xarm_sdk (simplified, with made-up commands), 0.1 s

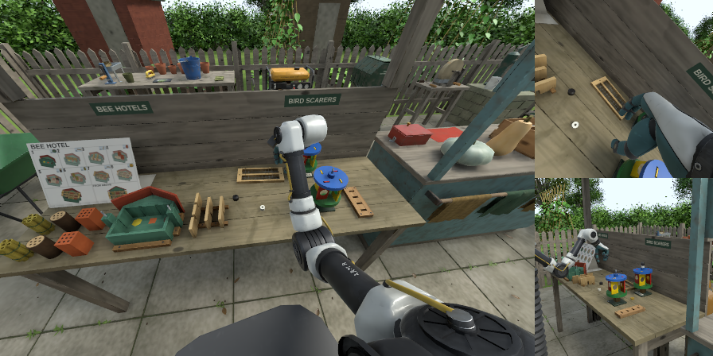R 570 -240 263, 0 2 -100, 100 9 0, 46, tips 15 16 124, 24 77 125, 7 77 125, -10 40 66, -21 39 59. Base. Camera 82 -25 689, 70 -22 -68, -30 -95 1
arm.set_servo_cartesian([570.2, -239.7, 262.7, -179.9, -0.9, 95.2])
arm.set_gripper_position(409)
arm.move_thumb(15.1, 16.0, 124.4)
arm.move_index(23.8, 77.3, 125.4)
arm.move_middle(6.6, 77.2, 125.0)
arm.move_ring(-9.7, 40.0, 65.7)
arm.move_little(-21.0, 39.2, 59.4)
base.move(0.0, 0.0, 0.0)

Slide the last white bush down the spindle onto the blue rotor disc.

arm.set_servo_cartesian([570.0, -241.2, 263.0, -180.0, -1.0, 95.2])
arm.move_thumb(15.2, 16.1, 124.4)
arm.move_index(23.7, 78.1, 125.3)
arm.move_ring(-9.8, 40.2, 65.4)
arm.move_little(-21.4, 38.7, 59.0)
base.move(16.2, 51.7, -1.5)
